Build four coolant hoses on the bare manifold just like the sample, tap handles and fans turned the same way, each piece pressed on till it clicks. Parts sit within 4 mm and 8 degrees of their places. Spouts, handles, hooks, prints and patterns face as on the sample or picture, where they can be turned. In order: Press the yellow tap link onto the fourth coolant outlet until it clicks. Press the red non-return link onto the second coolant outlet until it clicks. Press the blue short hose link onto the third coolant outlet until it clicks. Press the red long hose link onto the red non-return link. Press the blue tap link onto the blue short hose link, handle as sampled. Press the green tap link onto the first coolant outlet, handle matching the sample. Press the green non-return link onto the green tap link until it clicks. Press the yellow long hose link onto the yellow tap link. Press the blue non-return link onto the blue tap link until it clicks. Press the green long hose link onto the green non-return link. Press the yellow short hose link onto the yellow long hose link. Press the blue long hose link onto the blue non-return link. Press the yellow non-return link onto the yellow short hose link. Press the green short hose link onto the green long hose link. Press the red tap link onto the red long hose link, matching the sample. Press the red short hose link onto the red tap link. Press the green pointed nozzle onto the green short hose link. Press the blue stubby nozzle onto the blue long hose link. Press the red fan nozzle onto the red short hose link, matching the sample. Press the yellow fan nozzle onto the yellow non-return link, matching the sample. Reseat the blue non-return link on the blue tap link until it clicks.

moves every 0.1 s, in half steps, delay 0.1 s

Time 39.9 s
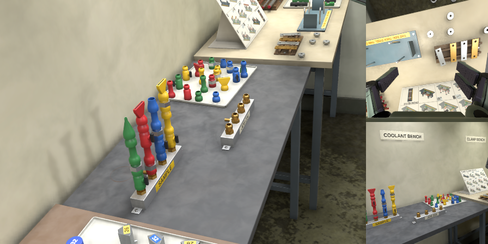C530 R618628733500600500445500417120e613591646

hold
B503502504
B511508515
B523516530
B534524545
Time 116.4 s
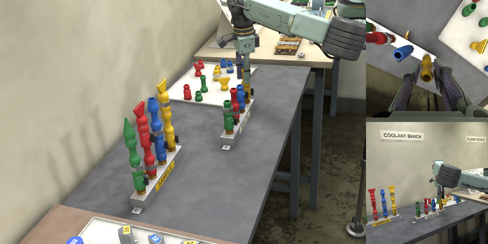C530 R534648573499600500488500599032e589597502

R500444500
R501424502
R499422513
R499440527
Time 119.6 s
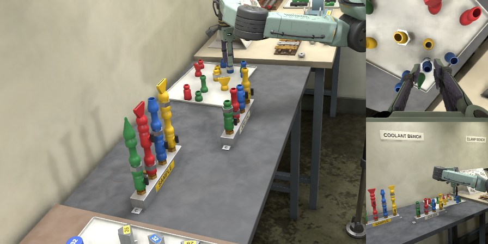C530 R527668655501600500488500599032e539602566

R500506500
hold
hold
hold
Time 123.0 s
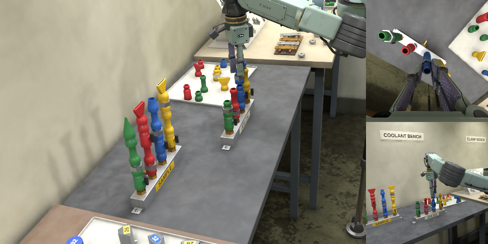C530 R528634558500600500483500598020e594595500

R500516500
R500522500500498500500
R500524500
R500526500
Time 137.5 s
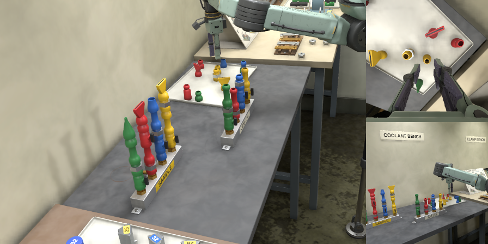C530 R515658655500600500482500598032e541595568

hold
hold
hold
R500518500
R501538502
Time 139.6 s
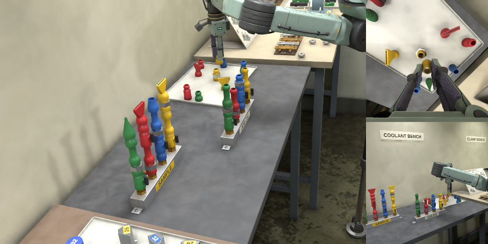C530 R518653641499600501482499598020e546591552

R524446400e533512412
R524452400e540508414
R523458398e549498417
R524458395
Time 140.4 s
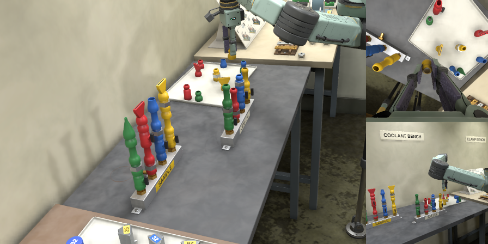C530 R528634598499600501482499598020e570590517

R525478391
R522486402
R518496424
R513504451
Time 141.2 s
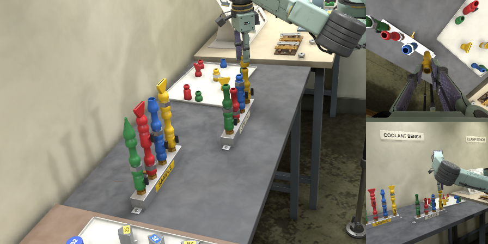C530 R534630573500600500482500598020e587595504

hold
R500508500
R500516500
R500522500
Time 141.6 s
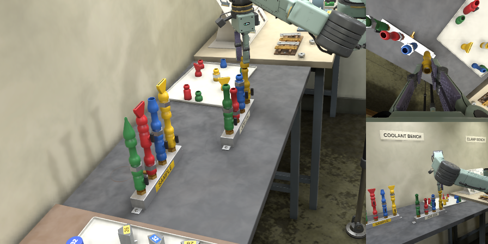C530 R534632573500600500482500598020e587595503

R500524500
R500526500e503504497
R500526500e508496498
R500526500e510488499
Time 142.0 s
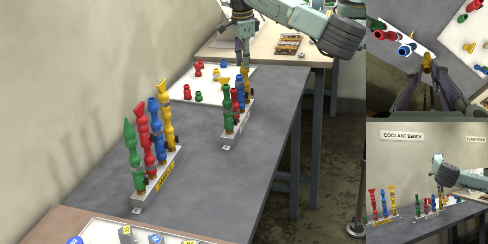C530 R534636573500600500482500598020e587596503

R500534500e510492499
R500536500499500498500e506500498
R499536498
R500534500
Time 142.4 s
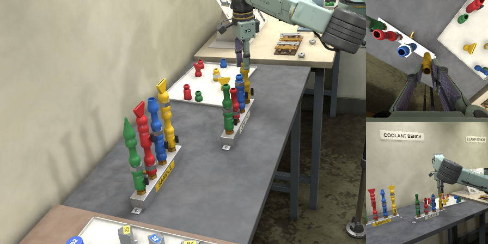C530 R534637573499600500482500598020e589593503

hold
R500534500
hold
R500532500
R500522500
R500510500
R500502500
R500498500
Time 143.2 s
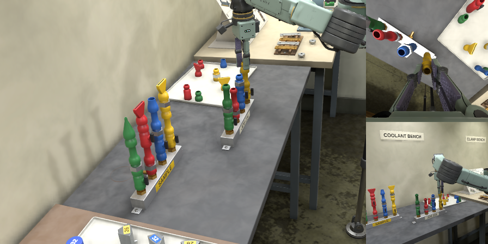C530 R534637573499600500482500598020e589593503

hold
hold
R500498500500500500512
hold
hold
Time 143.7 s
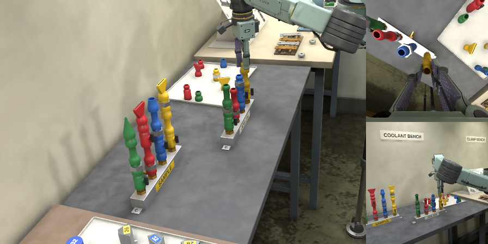C530 R534636573499600500482500598025e589592503

R500500500
hold
hold
R500488500
R500472500
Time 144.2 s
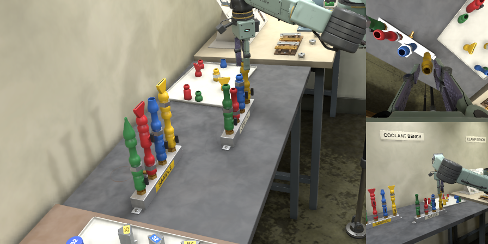C530 R534636573500600500482500598032e589592503

R501452504500502500500
R501444512499508498500
R503460532499522498500
R504484557500538500500
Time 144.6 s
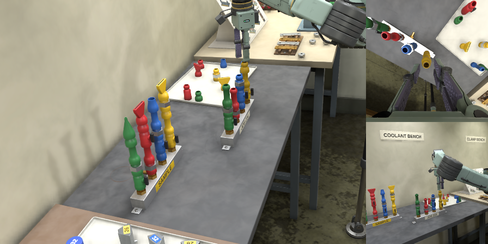C530 R534626575500600500486500599032e587588506

R506508579500552500500
R507522592500560500500
R509532597500564500500
R509534597500564500500
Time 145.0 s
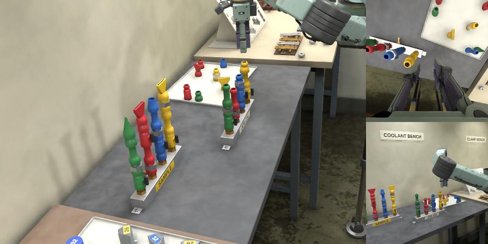C530 R536628591500600499524501597032e573589515

R509538599502566499500
R509542597502564499500
R508544595502562499500
R508546593502562499500e433534571
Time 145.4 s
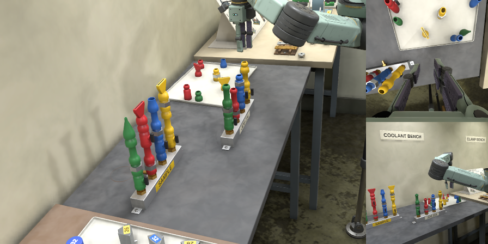C530 R538636612500600499565500576032e558594528

R510550593500562500500e436536576
R509554591500560500500
R508560587502556501500
R507562575502550501500
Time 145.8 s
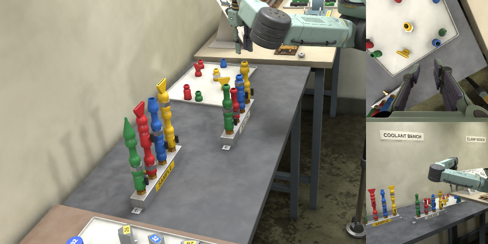C530 R540647631501600499592500540032e546601545

R505554553502534499500
R502542531500520500500
R501524512
R501508502502502501500
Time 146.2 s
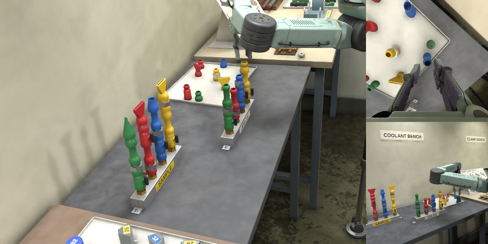C530 R540658641500600499598500519032e542606552

hold
hold
hold
R500516500
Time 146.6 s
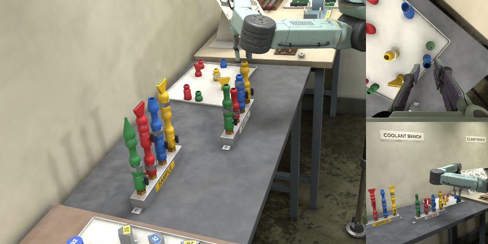C530 R540658641500600500598500518032e542606551

R500536500
R500552500
R500556500
R500546500
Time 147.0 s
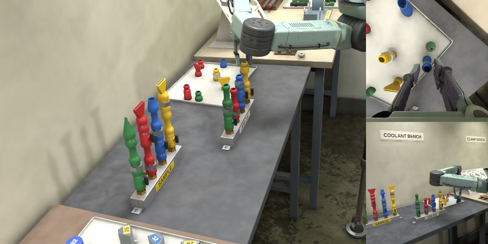C530 R540666641500600500598500518032e541610551

R500528500500500500468
R500516500
hold
hold
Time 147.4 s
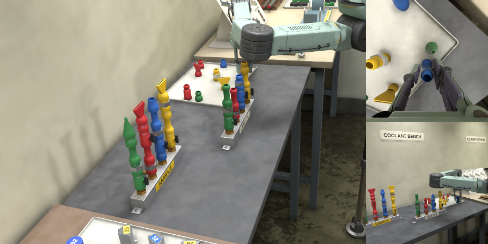C530 R540672641500600499598500518025e541612551

hold
R500500500
hold
hold
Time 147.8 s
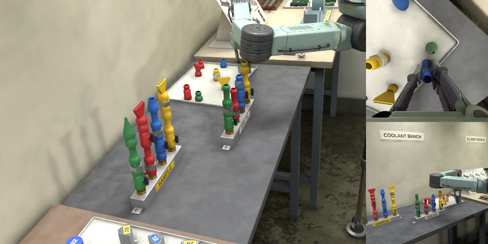C530 R540672641500600500598500518019e541612551

hold
R500488500
R499474496
R496450487
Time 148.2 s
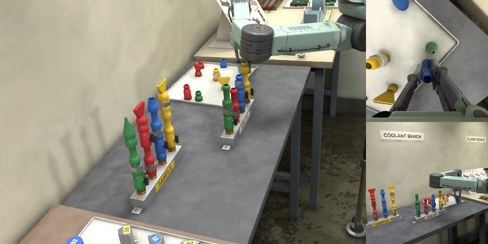C530 R540670641500600500598500518019e541611551

R493432475
R488418458
R484418442e526474451
R480426429e533476441
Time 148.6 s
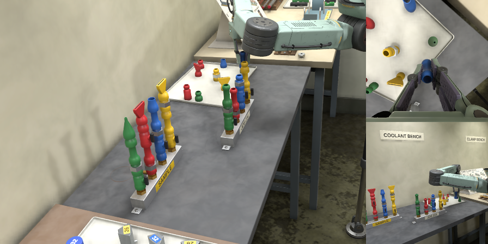C530 R539656634500600500598500518019e545605543

R475434420e547454433
R474442414e553454431
R473448412e550474436
R471454406
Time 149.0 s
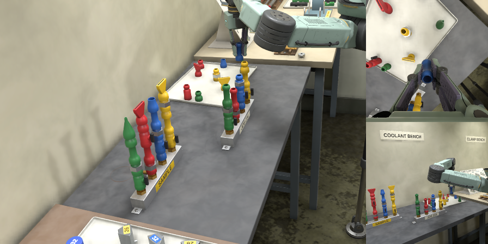C530 R534642618500600500598500518019e555597530

R472458402e557482438
R475464403e565470442
R476466401e561482445
R482472399e556500449
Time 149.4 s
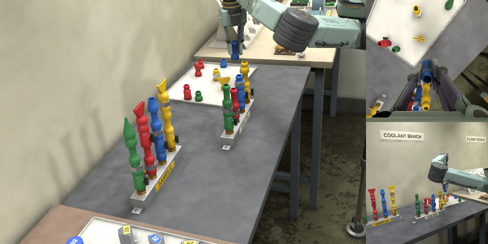C530 R527633595500600500598500518019e568594517

R486476398e564490453
R491480396e572480455
R497480395e571488457
R505488401
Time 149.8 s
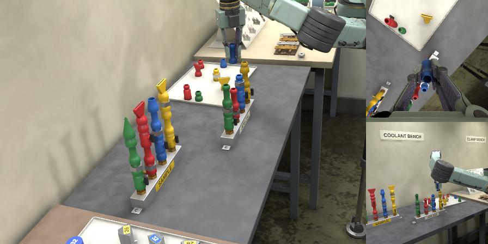C530 R525629576500600500598500518019e582592507

R509496408e565502465
R512502432e558486477
R509506460e538484489
R506506484e517494495
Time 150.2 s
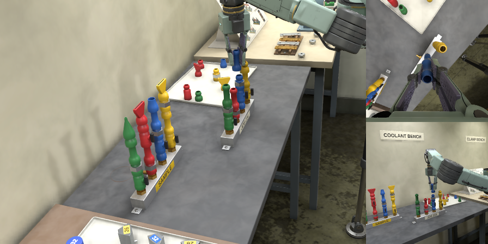C530 R527628559500600500598500518019e593591502

R501506496e506500498
R500502500
hold
hold
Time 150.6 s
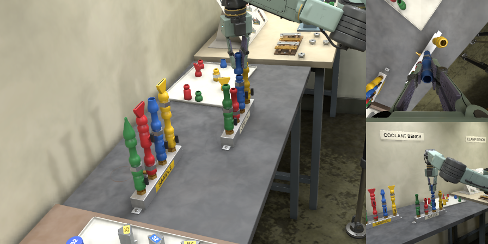C530 R528629558500600500598500518019e594591501

hold
R500508500502500499500
R502516499
R502522499
R500524500
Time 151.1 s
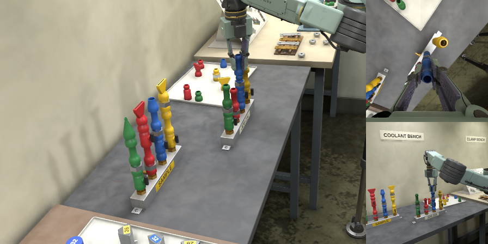C530 R528631558500600500598500518019e594593501

R500526500
R500526500
R500524500
R498532501
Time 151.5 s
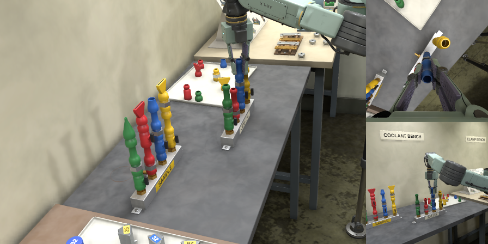C530 R528634558499600500598501518019e594594500

R498536499
R500536500
hold
hold
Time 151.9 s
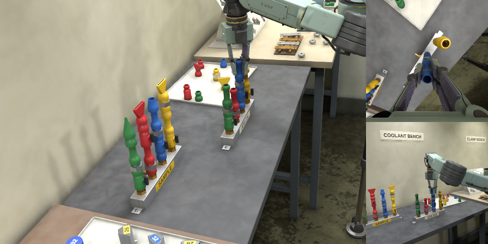C530 R528634558499600500598501518019e594595500

R499538498
hold
R499534498
R500522500
R500508500
R500502500
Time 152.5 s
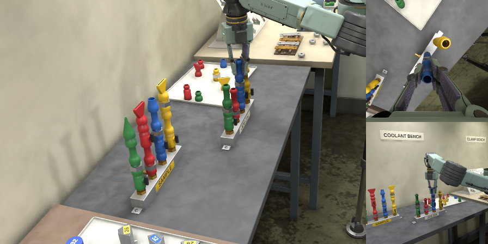C530 R528634558499600500598501518019e595595500

R500498500
hold
hold
R502496499499500498513
hold
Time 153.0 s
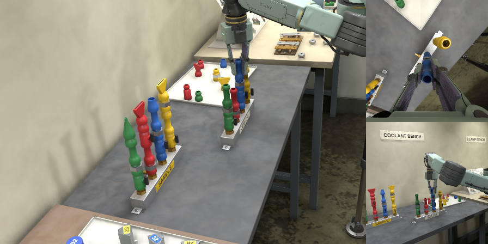C530 R528634558500600500598500518020e594594500

R500498500
hold
hold
hold
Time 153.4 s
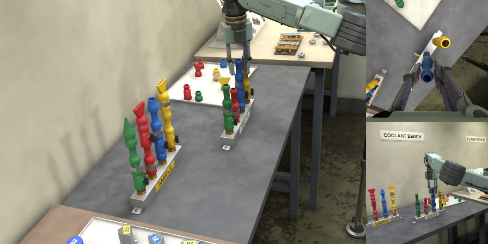C530 R528634558501600500598499518032e594594500

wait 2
R500488500
R500472500
R501448502
R498436507
R496448528
